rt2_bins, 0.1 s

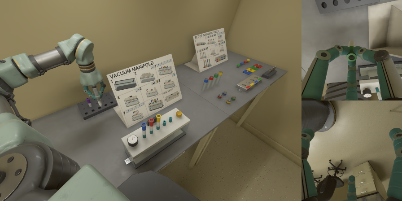R 333 -429 442, 0 0 -100, 14 -99 0, 142, tips 0 -84 145, 73 42 146, -72 42 146. L 345 541 186, 0 1 -100, 100 2 1, 9, tips 0 12 146, 11 -6 146, -12 -6 146. Base. Head 35 42. Camera 92 49 611, 60 43 -68, 58 -82 0

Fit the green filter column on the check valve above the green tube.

0 128 128 128 128 128 128 0 128 128 128 128 128 128 128 128 128 126 110 133 128 128 128 255 128 128 128 127 129 128 128 128 128 128 128 128 128 128
